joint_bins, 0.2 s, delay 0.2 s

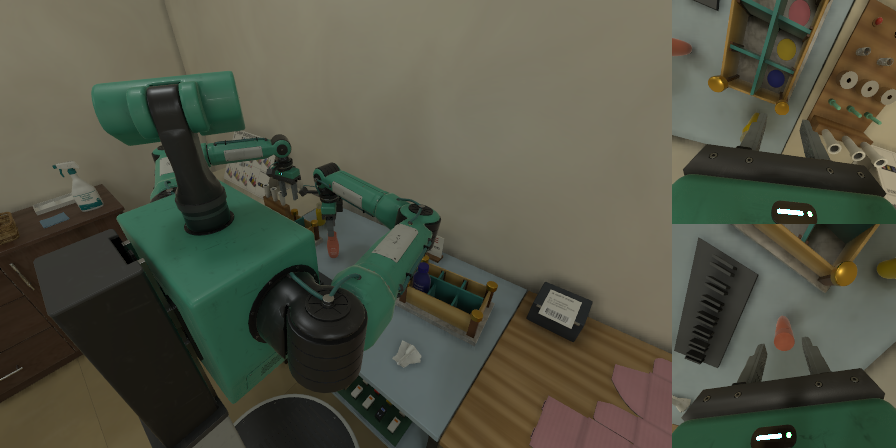R joints 81 -10 -87 74 -100 92 -47, 519 211 140, 0 1 -100, 76 65 1, 52. L joints 91 74 -93 104 89 -87 40, 537 467 179, 2 0 -100, -17 98 0, 49. Torso joints 660. Base. Camera -91 -458 772, 57 60 -56, 70 -71 -6

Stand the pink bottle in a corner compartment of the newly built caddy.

128 128 128 129 128 128 128 121 128 128 128 128 128 128 128 114 128 128 128 128
